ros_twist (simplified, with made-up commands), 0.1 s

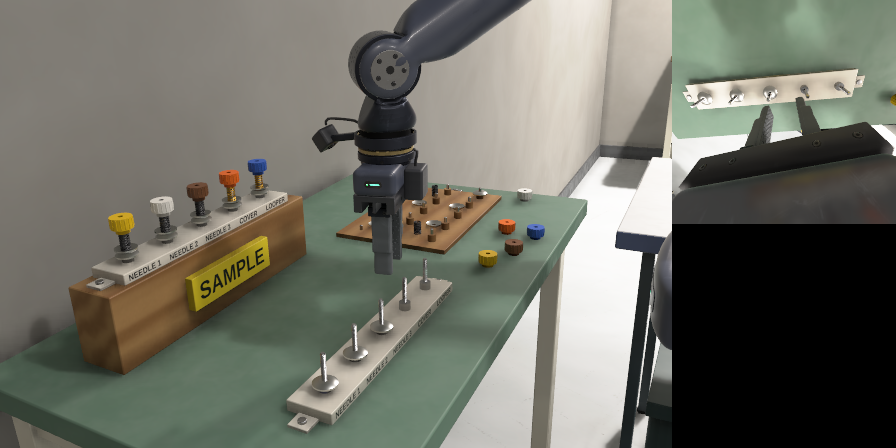R 448 294 103, 0 0 -100, 21 -98 0, 35. Base. Camera 123 930 410, 50 -80 -35, -86 -51 -5

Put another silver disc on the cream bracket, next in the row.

twist: {linear: {x: 0.026, y: -0.222, z: 0.009}, angular: {x: 0.00, y: 0.00, z: 0.00}}
gripper: {position: 0.035}
cmd_vel: {linear: {x: 0.000, y: 0.000}, angular: {z: 0.00}}
